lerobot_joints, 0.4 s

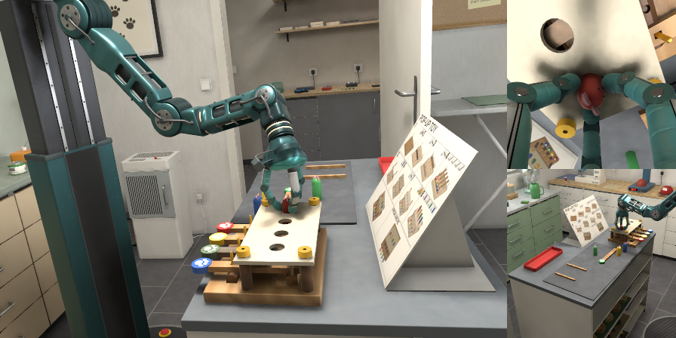R joints -12 33 70 -31 -78 -129, 603 59 112, 0 0 -100, -78 63 0, 26, tips 0 -22 153, 19 11 153, -17 10 153. Torso joints 768. Base. Camera 1058 -725 466, -55 79 -28, 83 54 -10
{"j1.pos": -12.4, "j2.pos": 33.2, "j3.pos": 70.2, "j4.pos": -30.7, "j5.pos": -77.6, "j6.pos": -129.2, "grip.pos": 18, "thumb_x.pos": 0.0, "thumb_y.pos": -22.4, "thumb_z.pos": 153.0, "index_x.pos": 18.7, "index_y.pos": 10.8, "index_z.pos": 153.2, "middle_x.pos": -17.3, "middle_y.pos": 10.0, "middle_z.pos": 152.7, "t1.pos": 768.4, "forward.pos": 0.0, "left.pos": 0.0, "turn_left.pos": 0.0}

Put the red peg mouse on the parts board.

{"j1.pos": -12.4, "j2.pos": 34.0, "j3.pos": 75.5, "j4.pos": -30.2, "j5.pos": -82.8, "j6.pos": -132.3, "grip.pos": 6, "thumb_x.pos": 0.0, "thumb_y.pos": -13.5, "thumb_z.pos": 149.0, "index_x.pos": 8.8, "index_y.pos": 4.9, "index_z.pos": 148.2, "middle_x.pos": -10.3, "middle_y.pos": 6.0, "middle_z.pos": 148.7, "t1.pos": 768.5, "forward.pos": 0.0, "left.pos": 0.0, "turn_left.pos": 0.0}
